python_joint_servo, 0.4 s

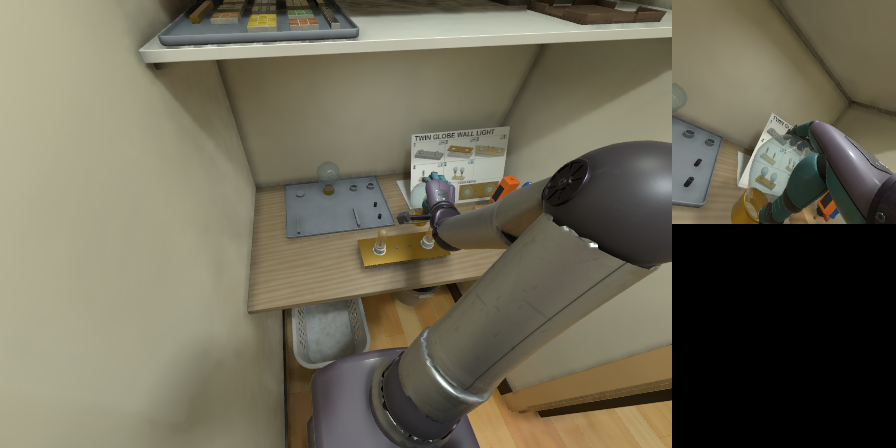R joints 59 22 30 127 -16 -40 -2, 536 -213 1092, 60 -18 -78, 75 -23 62, 96, tips 14 -14 121, 21 102 125, 4 100 126, -12 99 122, -28 100 105. Torso joints 730. Base. Camera 19 141 1613, 65 -10 -75, -15 -99 0
arm.servo_j([1.031, 0.384, 0.531, 2.217, -0.274, -0.702, -0.031])
arm.gripper.move(0.096)
arm.move_thumb(0.014, -0.014, 0.121)
arm.move_index(0.021, 0.102, 0.125)
arm.move_middle(0.004, 0.100, 0.126)
arm.move_ring(-0.012, 0.099, 0.122)
arm.move_little(-0.028, 0.100, 0.105)
torso.move(0.730)
base.move(0.000, 0.000, 0.000)

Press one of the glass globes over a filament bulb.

arm.servo_j([1.154, 0.393, 0.523, 2.180, -0.409, -0.672, 0.048])
arm.gripper.move(0.085)
arm.move_thumb(0.012, -0.002, 0.124)
arm.move_index(0.020, 0.092, 0.127)
arm.move_middle(0.005, 0.092, 0.126)
arm.move_ring(-0.012, 0.094, 0.123)
